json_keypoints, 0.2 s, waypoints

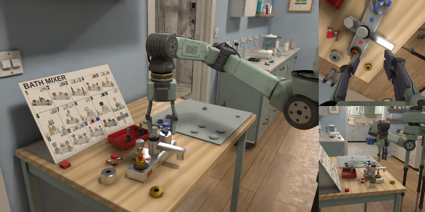R 638 176 160, 0 0 -100, -91 -41 0, 57. Base. Camera 366 866 495, 35 -87 -34, -93 -38 0
{"arm": {"points": [638.1, 176.4, 280.1, 673.1, 191.4, 160.0, 603.1, 160.3, 160.1]}, "base": [0.0, 0.0, 0.000]}

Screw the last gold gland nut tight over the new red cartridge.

{"arm": {"points": [626.1, 220.6, 272.6, 658.4, 241.1, 152.5, 593.7, 200.0, 152.7]}}
